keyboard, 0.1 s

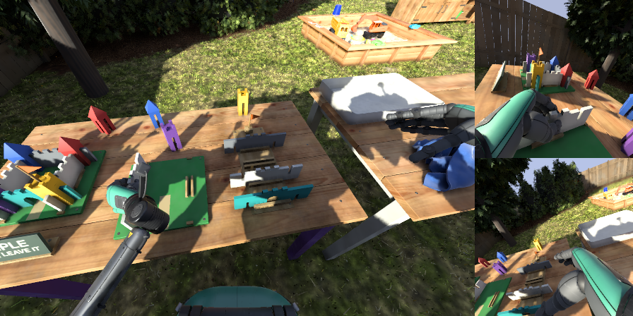R 336 250 270, -81 57 14, 18 1 98, 96, tips 15 -12 123, 21 106 124, 4 106 125, -13 107 122, -28 104 102. L -319 478 303, -15 62 77, 99 13 9, 3, tips 18 -41 122, 22 -60 124, 5 -58 122, -12 -68 122, -28 -70 110. Base. Head 0 41. Camera 550, 0 77 64, 100 0 0

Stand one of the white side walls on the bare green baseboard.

L> f1 w1 x3
